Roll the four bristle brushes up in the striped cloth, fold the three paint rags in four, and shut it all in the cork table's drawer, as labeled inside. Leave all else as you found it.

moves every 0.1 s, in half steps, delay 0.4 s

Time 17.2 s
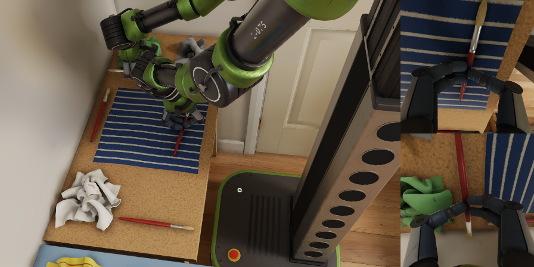C555 R443725466500600500489500401003t500489629i512509631m488509631e516625448 L481732417500600500599500485000t500509629i512492631m488495629e509623369

hold
L502498499
hold
Lm500500501
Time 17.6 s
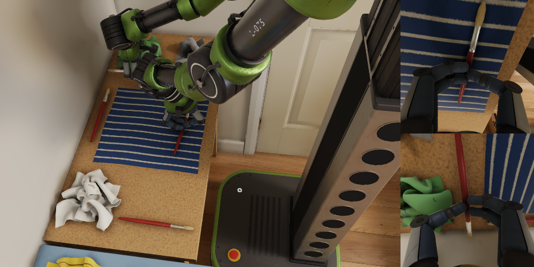C555 R443725466500600500489500401003t500489629i512509631m488509631e516625448 L482732418500600500599500487000t500508628i512494629m488495629e508622370

Lt500498499
Lt500499499
Lt500504500i500495501m500495501
Lt500511501i500489501m500489501
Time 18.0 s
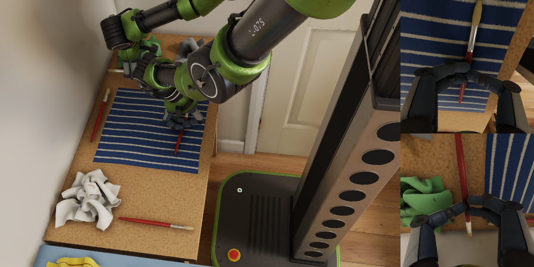C555 R443725466500600500489500401003t500489629i512509631m488509631e516625448 L482732418500600500599500486000t500506628i512495629m488495629e509622370

Lt500513501i500486501m500486501
Li500487501m500487501
Li500493501m500490501
Lt500502500
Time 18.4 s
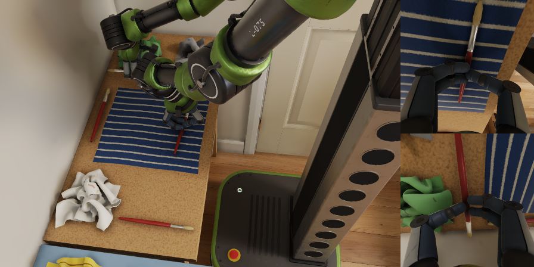C555 R443725466500600500489500401003t500489629i512509631m488509631e516625448 L482732418500600500599500486000t500507628i512495629m488495629e509622370

Li500500501m500496501
Li500501500m500501501
hold
Lm500503500
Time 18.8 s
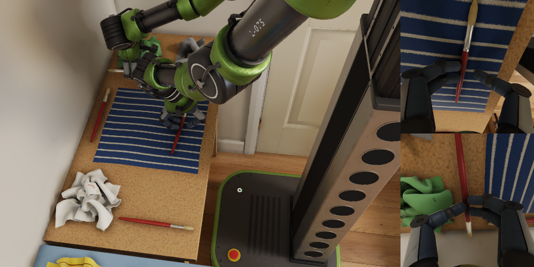C555 R443725466500600500489500401003t500489629i512509631m488509631e516625448 L482732418500600500599500486021t500519629i512481630m488481630e509622369

hold
hold
hold
R503496498 L502496499
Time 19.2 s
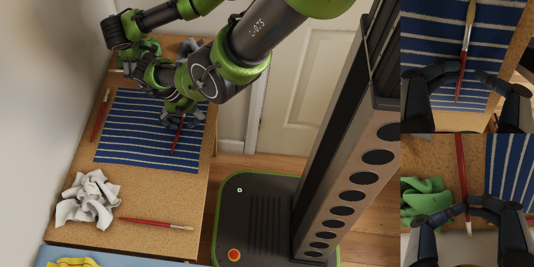C555 R443725466500600500489500401003t500489629i512509631m488509631e516625448 L482732418500600500599500486023t500520629i512481631m488479631e509622370

R512488489501494502500 L502482496500502500500
R524480478501488502500 L500466490500504500500
R535476463501482502500 L498446472500508500500
R540476452500478500500 L495438455500512500500
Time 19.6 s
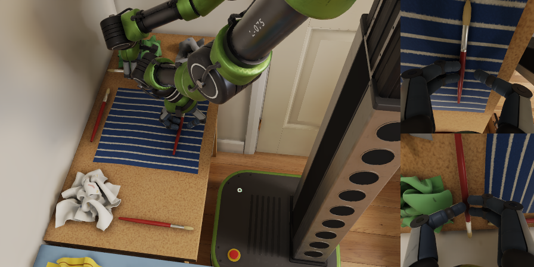C555 R443725466500600500489500401003t500489629i512509631m488509631e516625448 L482732418500600500599500486022t500520629i512481631m488481631e509622370

R535482456500472500500 L495450452500522500500
R528490463500466500500 L494470457500532500500
R523496467500462500500 L492486454500540500500
R523498467500460500500 L490494444500542500500
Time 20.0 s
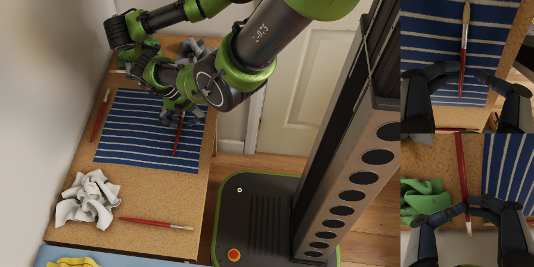C555 R446723464500600500494500400003t500489629i512509631m488509631e522627447 L481728417500600500599500484022t500520629i512481631m488481631e512625365

R527500462500458500500 L487496433500544500500
R529498458498458501500 L486498429500544500500
R530498456498460501500 L487498426498544501500
R532498455500460500500 L487498426498544501500
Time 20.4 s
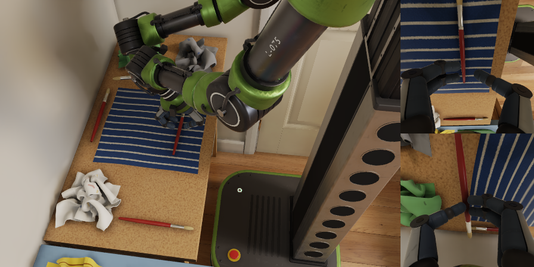C555 R451721457500600500511500401003t500489629i512509631m488509631e532630445 L480722409500600500595500470022t500520629i512481631m488481631e517628358

R532500455500460500500 L487498426498544501500
R530500456500460500500 L487498426500544500500
R530500456498460501500 L485498427498544501500
R530498456498460501500 L487498426497544500500
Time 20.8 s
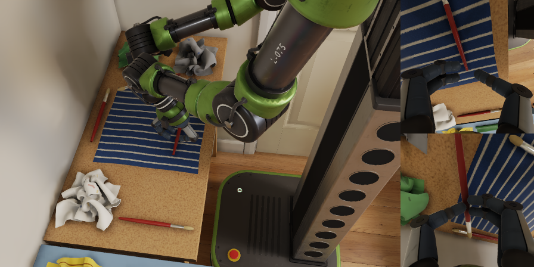C555 R455721451500600500534500406003t500489629i512509631m488509631e540631445 L478721399500600501585500447022t500520629i512481631m488481631e520629353

R529498455498460501500 L486496429498544501500
R529498455500460500500 L488496428498544501500
R527500459500460500500 L486498429498544501500
R523500464500458500500 L487498426498544501500
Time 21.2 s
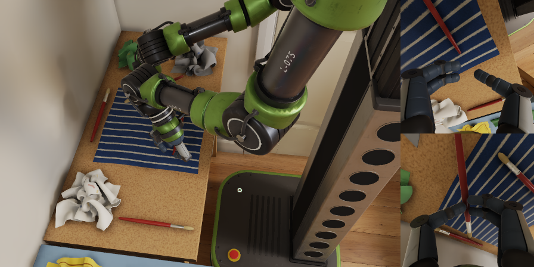C555 R460721444500600500554500416003t500489629i512509631m488509631e547632446 L475721387500600501569501428022t500520629i512481631m488481631e524631348

R523500467500458500500 L487498426500544500500
R525502465498460501500 L487498426500544500500
R529504455498460501500 L488498430498544501500
R536508447498460501500 L489498436498544501500
